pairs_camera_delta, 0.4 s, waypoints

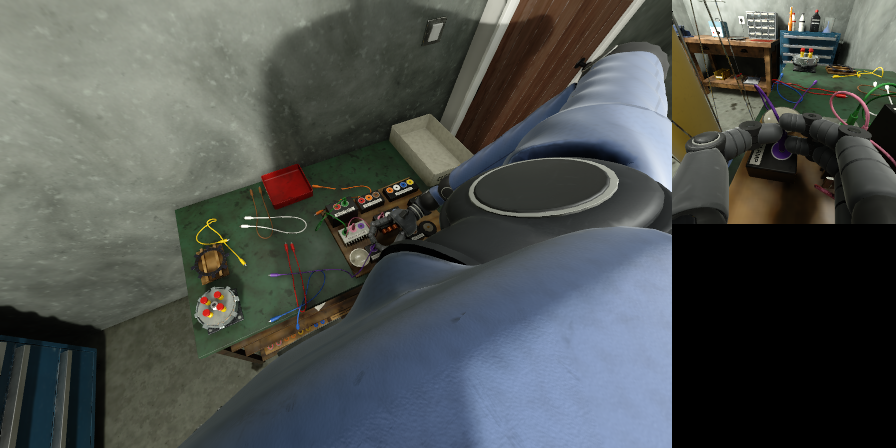R 136 76 938, -79 62 1, -54 -70 46, 0, tips 0 -14 160, 15 3 160, -15 12 161. Base. Head -39 58. Camera 1743, 0 -53 -85

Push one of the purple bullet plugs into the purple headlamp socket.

position x=+2 y=-1 z=+3 rotation rx=+0.3 ry=+0.1 rz=-0.1 thumb thumb_x=+0 thumb_y=+13 thumb_z=-9 index index_x=+0 index_y=-10 index_z=-5 middle middle_x=+0 middle_y=-10 middle_z=-6 | base forward=+0 left=+0 turn_left=+0.0 | head pan=+0.1 tilt=+0.0
